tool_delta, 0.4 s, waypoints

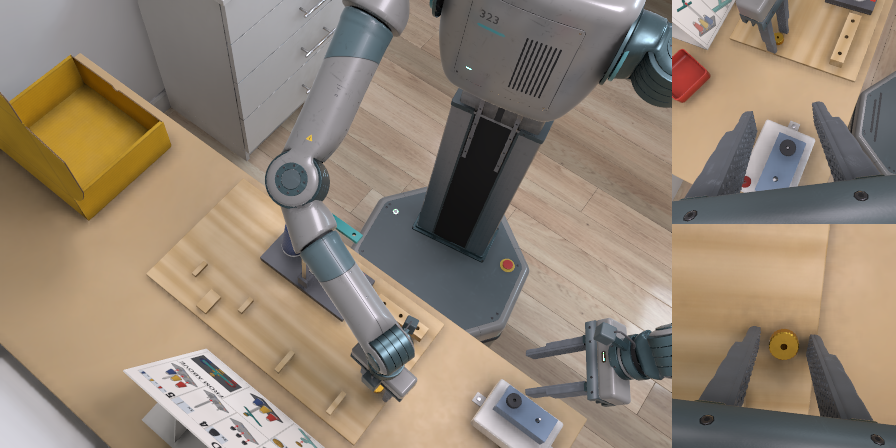R 120 1379 341, 0 100 0, 72 0 -69, 48. L 378 1143 306, -57 82 9, 14 0 99, 58. Camera 1403, 2 89 46, 100 -2 0

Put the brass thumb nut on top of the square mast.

R500500500501501499461 L501500500500500500500
